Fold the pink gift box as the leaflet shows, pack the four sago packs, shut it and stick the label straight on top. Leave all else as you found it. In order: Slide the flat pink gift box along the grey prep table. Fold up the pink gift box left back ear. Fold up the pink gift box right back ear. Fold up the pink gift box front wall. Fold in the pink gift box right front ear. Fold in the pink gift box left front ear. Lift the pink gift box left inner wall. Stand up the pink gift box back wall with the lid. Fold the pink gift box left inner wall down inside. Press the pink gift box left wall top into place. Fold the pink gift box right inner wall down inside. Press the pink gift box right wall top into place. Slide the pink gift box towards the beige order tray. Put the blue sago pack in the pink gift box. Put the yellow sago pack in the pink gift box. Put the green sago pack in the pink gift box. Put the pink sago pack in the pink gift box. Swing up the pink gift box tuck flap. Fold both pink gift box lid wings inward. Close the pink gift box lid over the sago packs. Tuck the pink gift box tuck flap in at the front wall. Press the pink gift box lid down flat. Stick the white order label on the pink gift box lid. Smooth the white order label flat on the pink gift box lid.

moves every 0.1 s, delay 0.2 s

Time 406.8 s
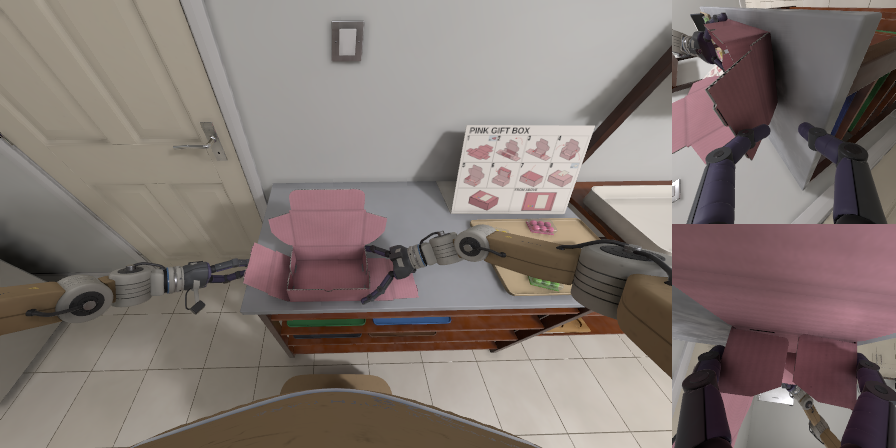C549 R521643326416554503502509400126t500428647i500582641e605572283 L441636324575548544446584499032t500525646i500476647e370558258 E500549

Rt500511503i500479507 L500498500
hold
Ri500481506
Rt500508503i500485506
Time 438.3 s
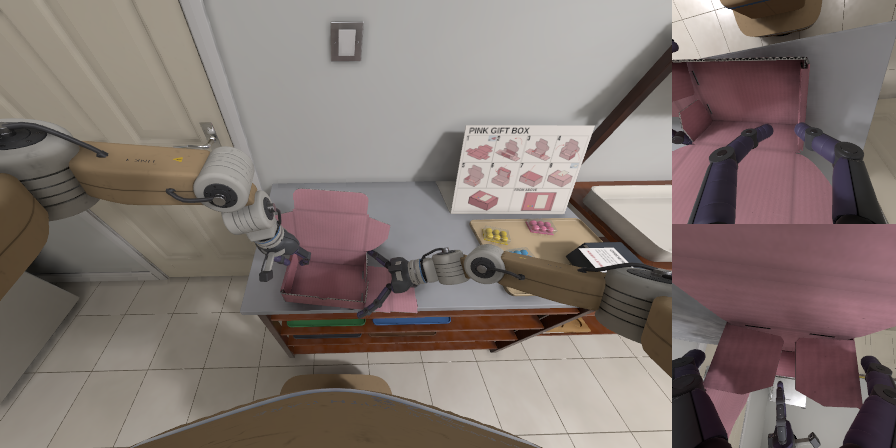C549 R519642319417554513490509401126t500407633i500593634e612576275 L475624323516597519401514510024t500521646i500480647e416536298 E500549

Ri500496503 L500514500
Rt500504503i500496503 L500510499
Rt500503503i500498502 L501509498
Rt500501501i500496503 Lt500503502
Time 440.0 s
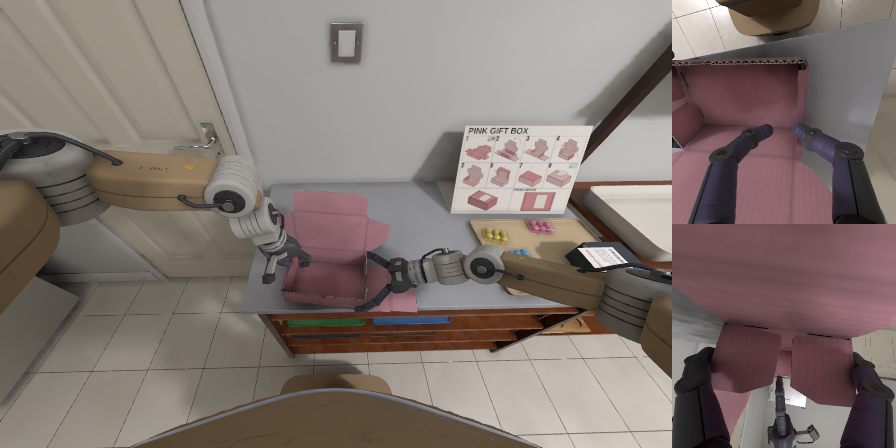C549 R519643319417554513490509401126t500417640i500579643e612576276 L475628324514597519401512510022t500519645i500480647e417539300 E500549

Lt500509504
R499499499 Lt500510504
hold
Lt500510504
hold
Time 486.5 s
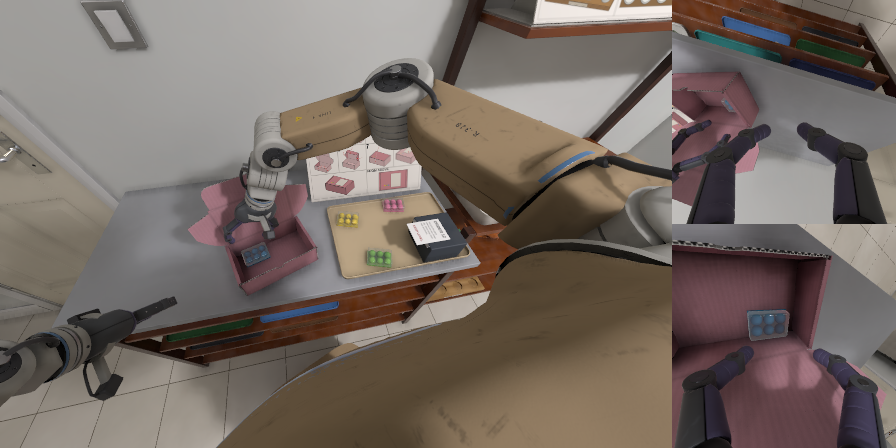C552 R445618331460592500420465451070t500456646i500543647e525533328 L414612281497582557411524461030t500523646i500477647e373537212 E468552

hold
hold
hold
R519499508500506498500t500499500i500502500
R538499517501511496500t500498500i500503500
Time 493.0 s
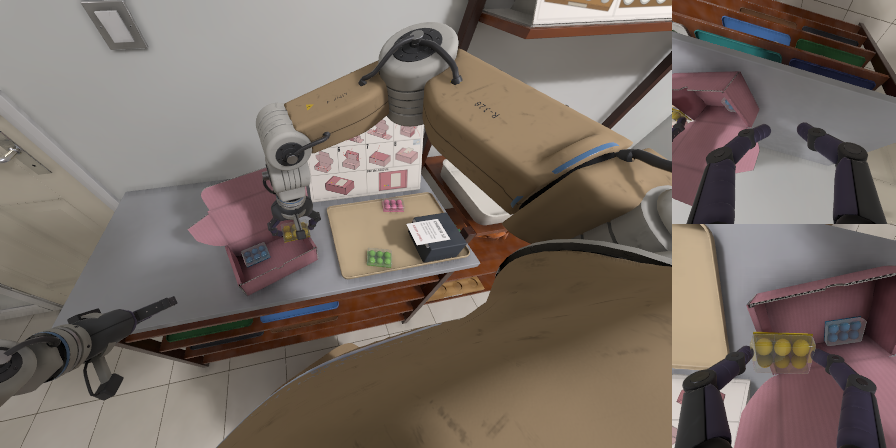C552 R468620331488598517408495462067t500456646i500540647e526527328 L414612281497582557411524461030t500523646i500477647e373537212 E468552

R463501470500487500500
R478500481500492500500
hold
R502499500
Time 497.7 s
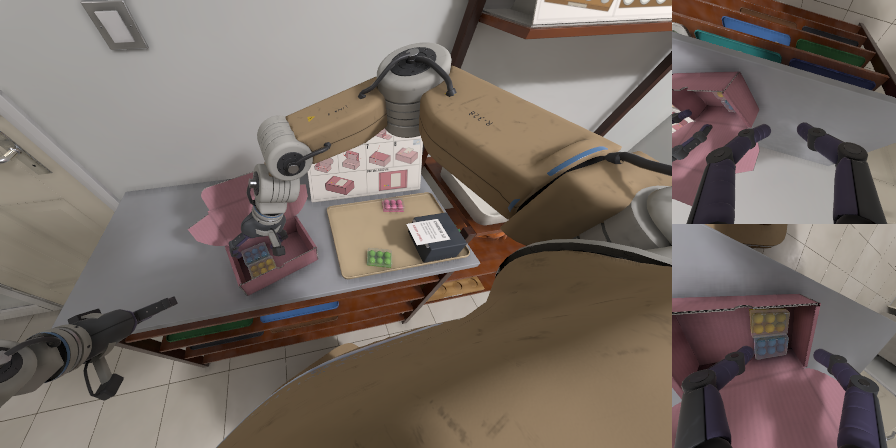C552 R453619320461592500420466451070t500456646i500543647e530531330 L414612281497582557411524461030t500523646i500477647e373537212 E468552

Re497496498 Le500498497
R502499499e497496498 Le500498497
Re498496498 Le500497496
R502498500
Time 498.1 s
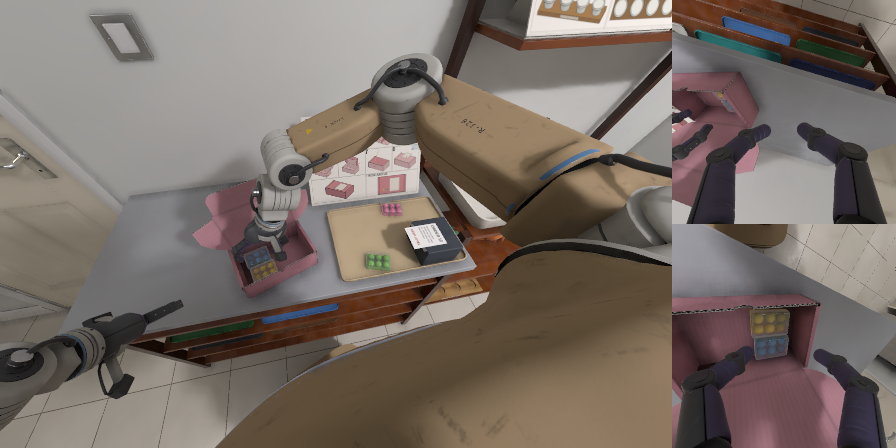C552 R453626320461592500420466451070t500456646i500543647e529535330 L414619281497582557411524461030t500523646i500477647e373543211 E468552

Re498498499 L502497499e500498498
L501498499e500498499
hold
hold
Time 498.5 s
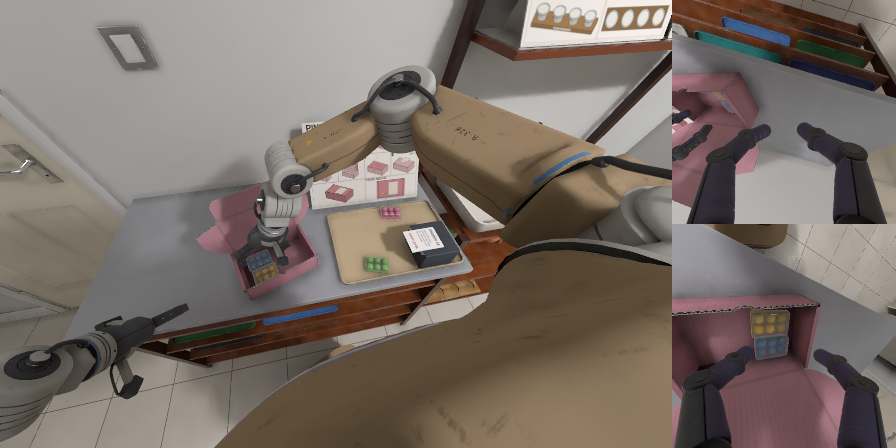C552 R453629320461592500420466451070t500456646i500543647e528538330 L414623281497582557411524461030t500523646i500477647e373546210 E468552

hold
hold
R523498501501505497500t500499500i500501500
R544498503502511493500t500498500i500503500
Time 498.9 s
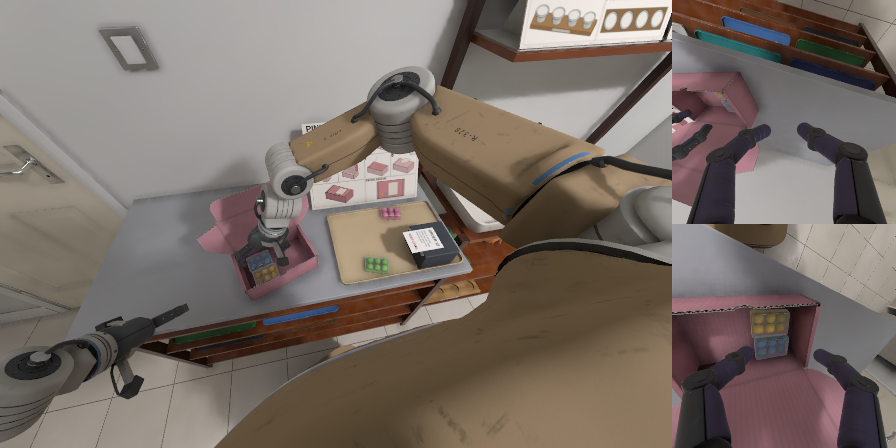C552 R453629320461592500420466451070t500456646i500543647e529538330 L414623281497582557411524461030t500523646i500477647e373546210 E468552

R552499504502512492500
R553500504502512492500t500497500i500503500e520492509
R553500504502513492500t500498500e518492507
R553499504501513492500t500498500i500502500e519493507
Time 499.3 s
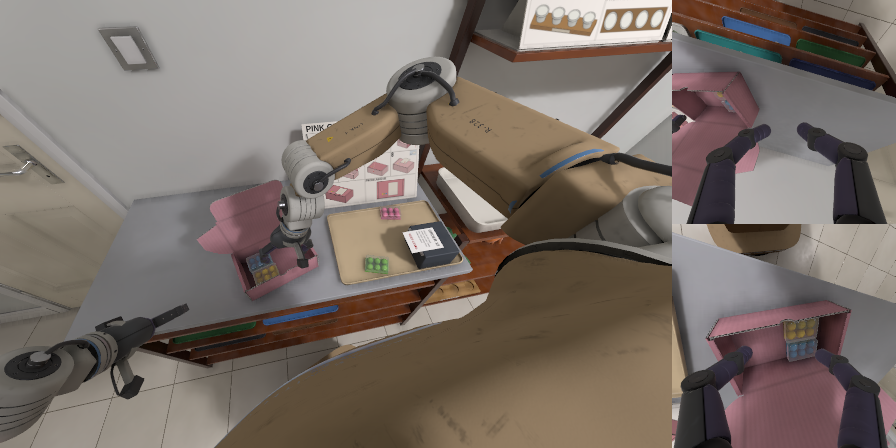C552 R477629322473596510408477467076t500454646i500546647e538535334 L414623281497582557411524461030t500523646i500477647e373546210 E468552

R553500504501512491500e518495505
R553500504502512491500t500498500i500502500e516496504
R554500504502512491500i500502500e517496504
R553500504501512491500t500498500i500503500e519497503
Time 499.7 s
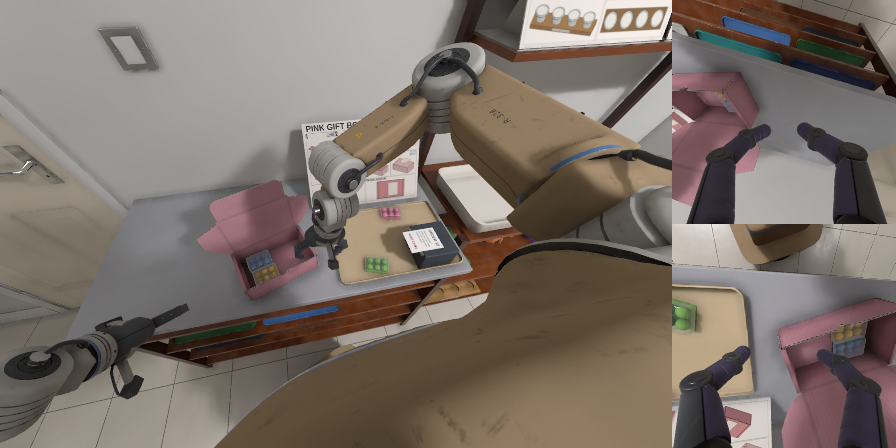C552 R497630324485598515402487482078t500452646i500547647e547532336 L414623281497582557411524461030t500523646i500477647e373546210 E468552

R553501504501512491500t500498500i500502500e518498503
R553500505502513492500t500498500i500502500e519498502
R552499505502512492500e519496501
R550500504501511492500t500499500e520500501
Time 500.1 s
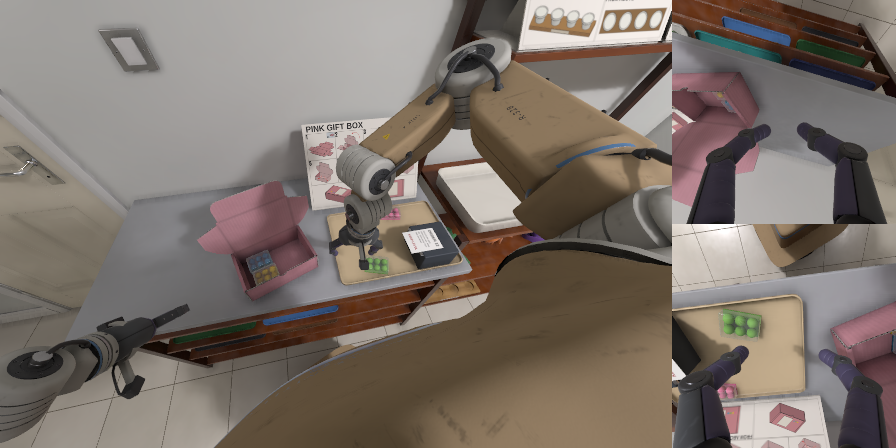C552 R523631327501598520400501503084t500450646i500550647e556531338 L414623281497582557411524461030t500523646i500477647e373546210 E468552

R530499502501507495500i500501500
R511499500
hold
R500499499500500499500
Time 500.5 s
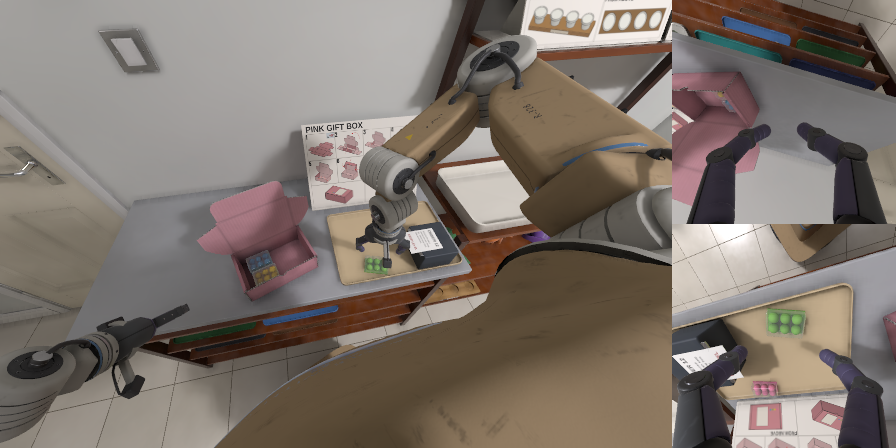C552 R534631328508598520401506511085t500449646i500550647e563531338 L414624281497582557411524461030t500523646i500477647e372546210 E468552

L501498499
R501502498
R502515499
R502530500t500501500i500499500
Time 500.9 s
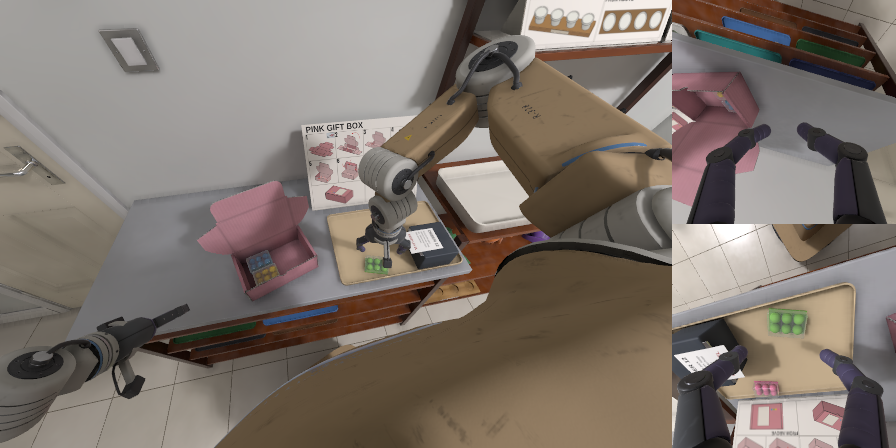C552 R534633328509598520401507511085t500449646i500550647e562532338 L414623281497582557411524461030t500523646i500477647e373546210 E468552

R502536500
R502533500e504531498
R502529499e505529497
R502523499e502520497
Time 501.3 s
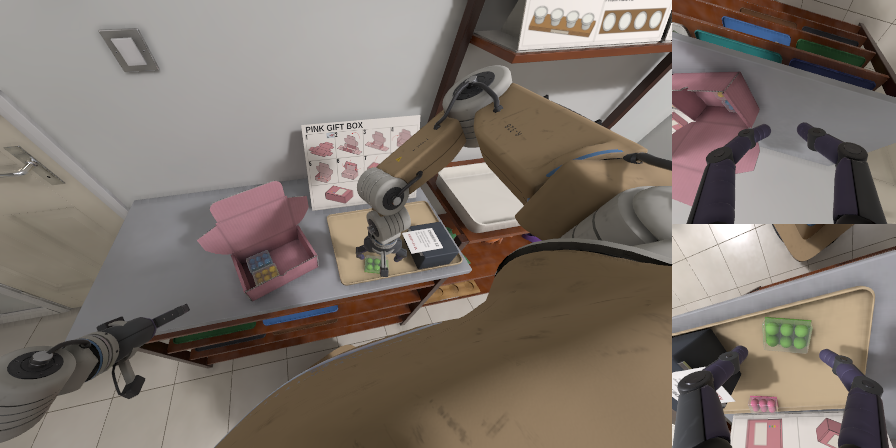C552 R535648328510598520401508511084t500450646i500550647e562543337 L414623281497582557411524461030t500523646i500477647e373546210 E468552

R501512499
hold
R500499499
Rt500505500i500494500
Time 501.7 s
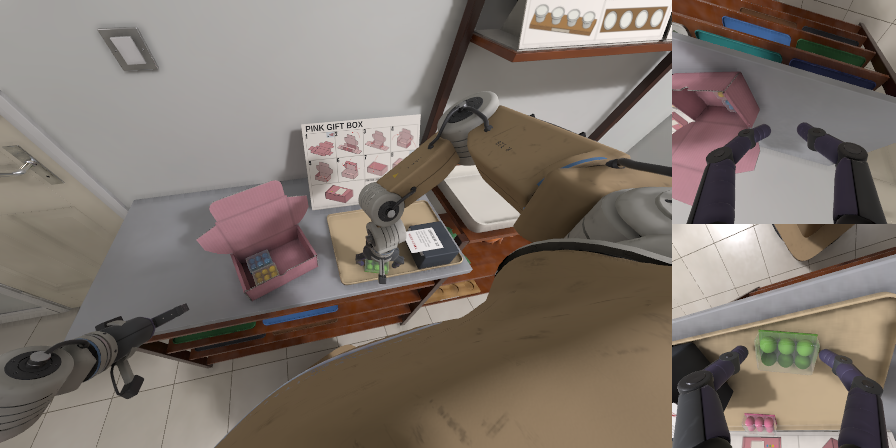C552 R535652328509598520401507511084t500450646i500550647e562549337 L414623281497582557411524461030t500523646i500477647e373546210 E468552

R501499499t500511500i500488500
Rt500511500i500488500
Rt500508500i500495500
Rt500496500i500496500
Rt500501500i500489499
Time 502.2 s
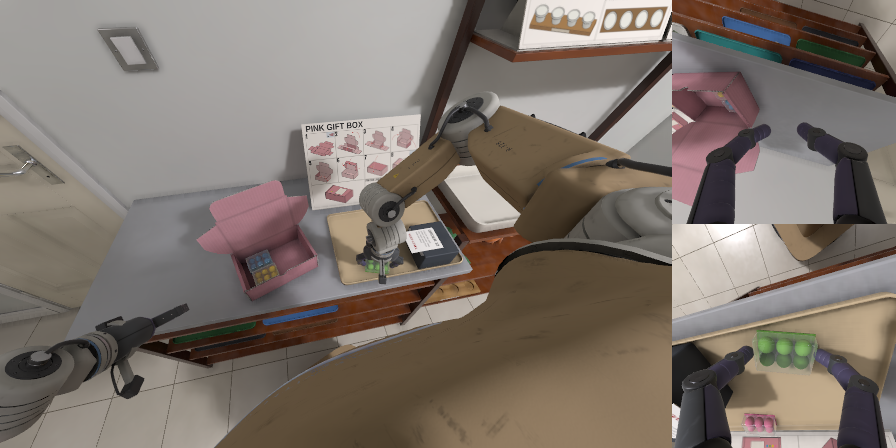C552 R535653328509598520401507511069t500457646i500543647e562549337 L414623281497582557411524461030t500523646i500477647e373546210 E468552

Rt500506500i500483498
Rt500510499
Rt500514498i500483497
hold
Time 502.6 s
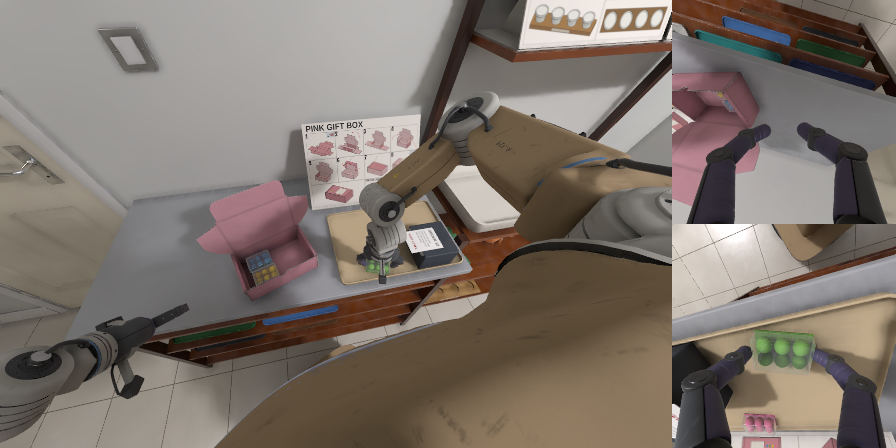C552 R535652328509598520401507511068t500455646i500539647e563549337 L414623281497582557411524461030t500523646i500477647e373546210 E468552

hold
Rt500512499
Ri500482497
R500499498
R499499498
hold
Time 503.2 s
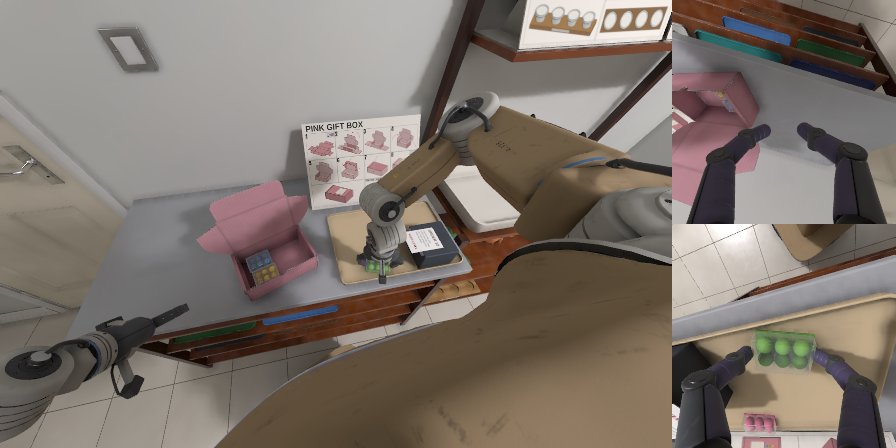C552 R535653328509598520401507511067t500456646i500540647e562549337 L414623281497582557411524461030t500523646i500477647e373546210 E468552

hold
hold
R501475499
R500452499
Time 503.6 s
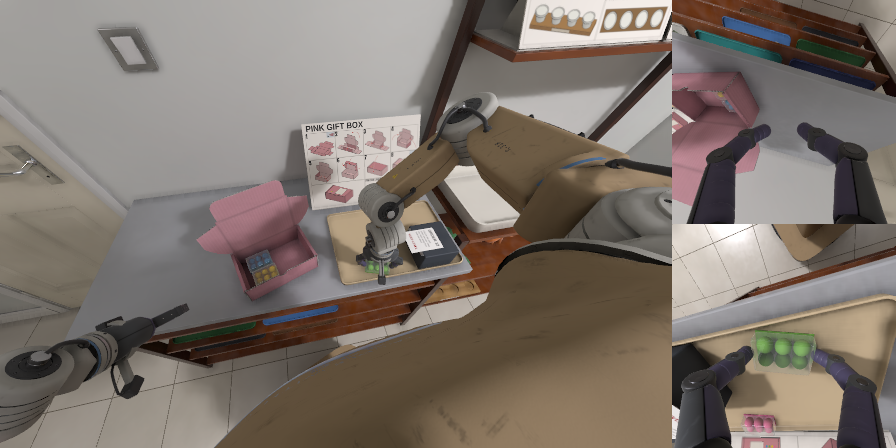C552 R534653328509598520401507511067t500456646i500540647e562549337 L414623281497582557411524461030t500523646i500477647e373546210 E468552

R497446500
R491451501500498499500e490459501
R473467505500493498500e471465499
R456486508500488498500e460482497
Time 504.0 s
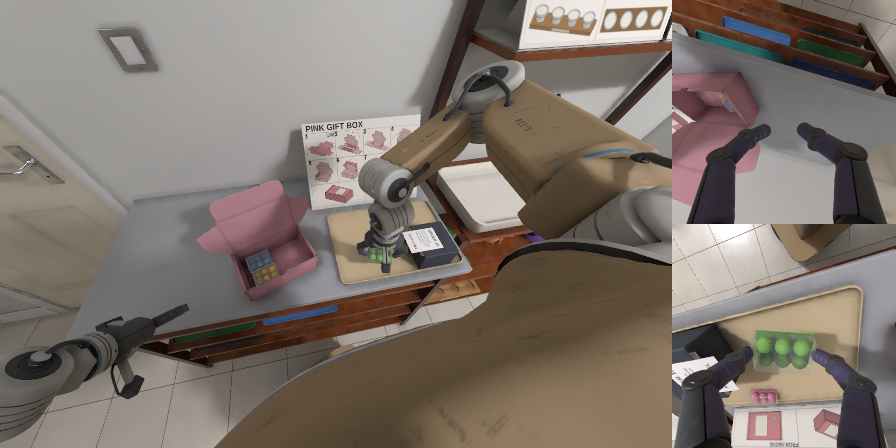C552 R532632328508598520401506510067t500456646i500540647e562534338 L414623281497582557411524461030t500523646i500477647e372546210 E468552

R448496509500486498500
R447500509501486499500
R447501509501486499500
R449501509501486499500
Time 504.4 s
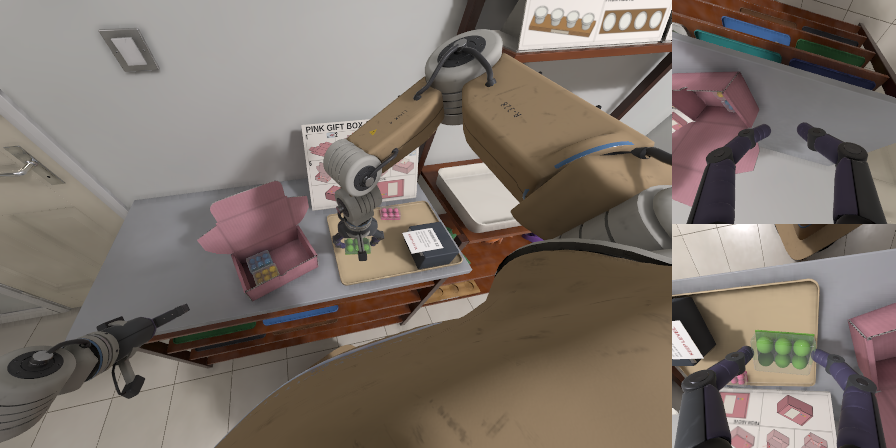C552 R511630332507597522401510490067t500456646i500540647e544530336 L414624281497582557411524461030t500523646i500477647e373546210 E468552

R449501509501486499500
R448501510501486499500
R449501510501486500500
R448501510501486500500
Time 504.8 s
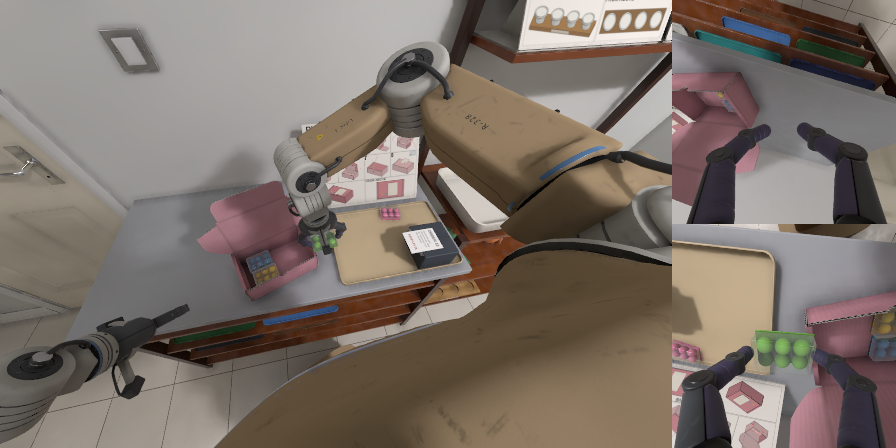C552 R488631337505597524405513470067t500456646i500540647e527532329 L414623281497582557411524461030t500523646i500477647e373546210 E468552

R448502510501486499500
R452502510501487499500
R471499506501492501500
R493498502501497501500
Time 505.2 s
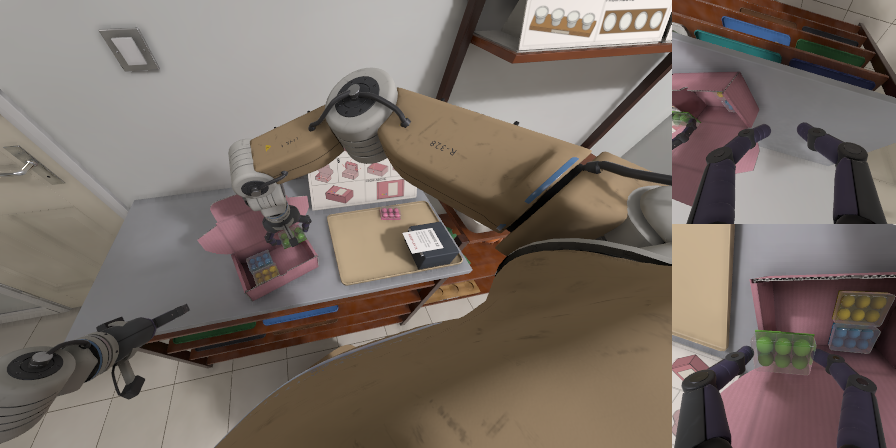C552 R463632341502597524415514450067t500456646i500540647e510538316 L414623281497582557411524461030t500523646i500477647e373546210 E468552

R502499501501499501500
hold
R502501500
R502514500
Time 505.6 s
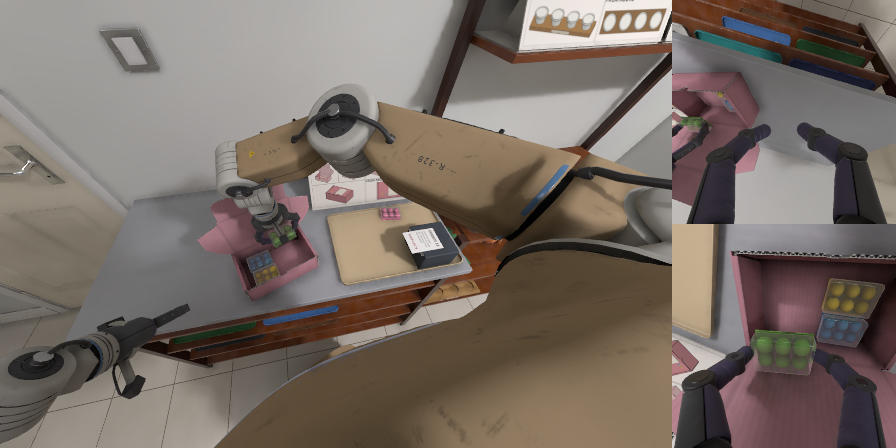C552 R462632342501597525415514449067t500456646i500540647e508538314 L414623281497582557411524461030t500523646i500477647e373546210 E468552

R502528499
R503533499e496535489
R503533500
R504528500
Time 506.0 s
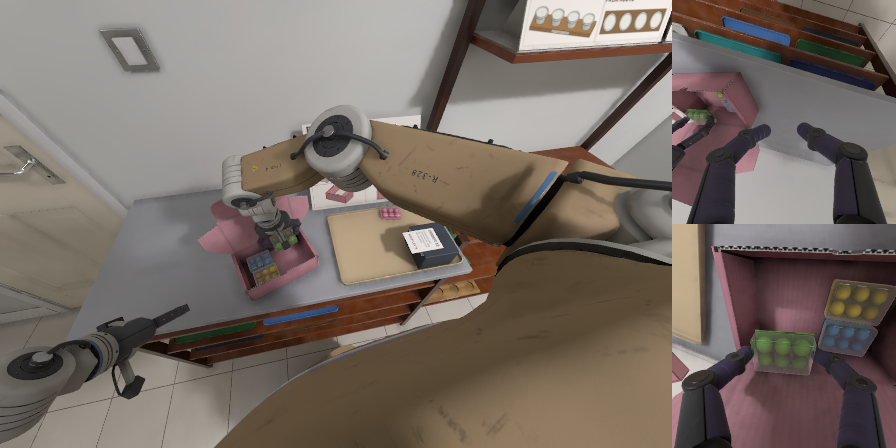C552 R463644342501597525415514449067t500456646i500540647e507547311 L414623281497582557411524461030t500523646i500477647e373546210 E468552

R502520499t500509499i500486498
R502510499t500503500i500495500
R502502499t500499500i500501500
Rt500497500i500503500
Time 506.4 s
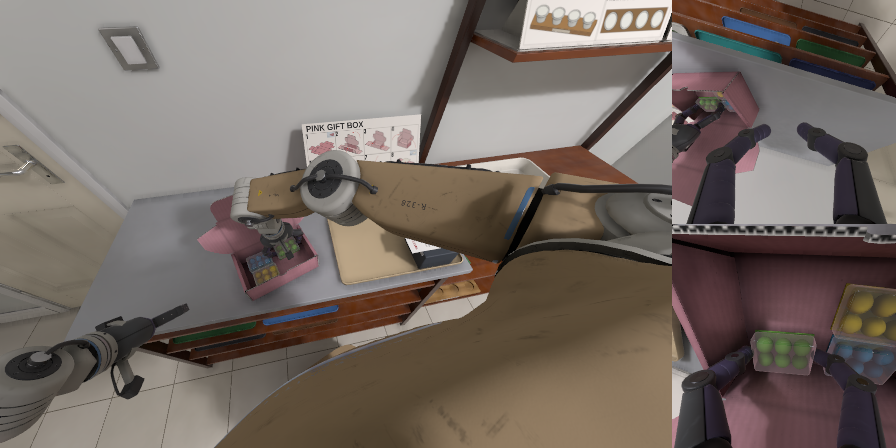C552 R463652342501597525415514449068t500456646i500541647e505556306 L414623281497582557411524461030t500523646i500477647e373546211 E468552

hold
hold
R503495499
R503479499i500501500
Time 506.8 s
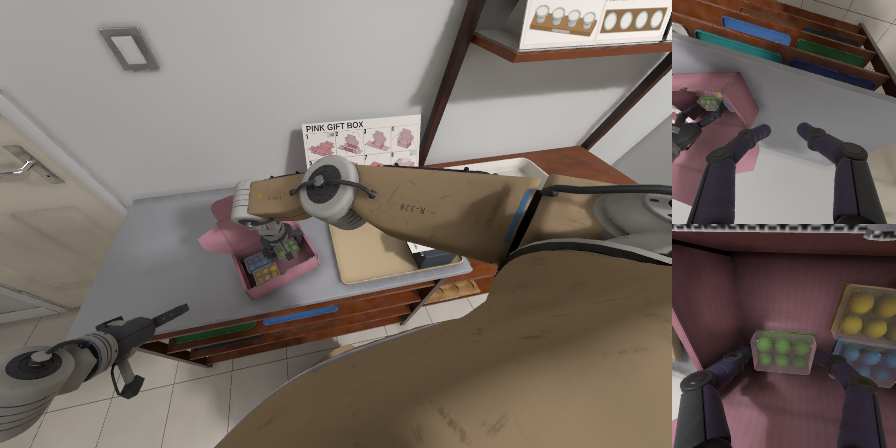C552 R462652342501597525415514449072t500454646i500542647e505557305 L414623281497582557411524461030t500523646i500477647e373546211 E468552

R503461498t500499500
R503452498t500501500i500502500
R503454498
R503471499
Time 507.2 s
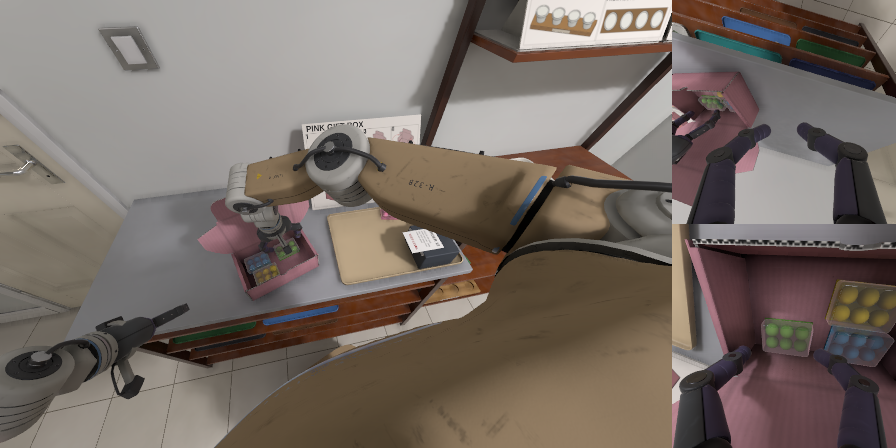C552 R462639342500597526415514449074t500453646i500543647e508545313 L414623281497582557411524461030t500523646i500477647e373546210 E468552

hold
hold
hold
hold
